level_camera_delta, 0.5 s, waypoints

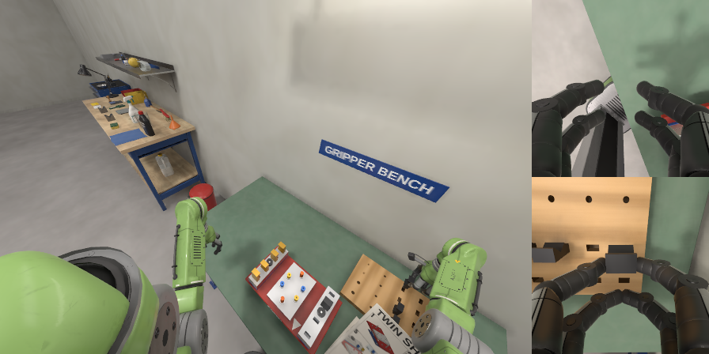R 602 780 265, 0 100 1, 68 -1 73, 23, tips 19 -18 146, 18 21 146, -18 6 142, -18 -3 142. L -235 692 359, 0 100 0, 90 0 44, 33, tips 18 24 147, 18 -25 147, -18 -25 147, -18 25 146. Base. Camera 901, 0 64 77, 100 0 0

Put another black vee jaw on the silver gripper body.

R393433493499441501485t500528486i500460478m500476486r500524484 L499500500500500500499t500501500i500500500m500501500r500500500 B500500500
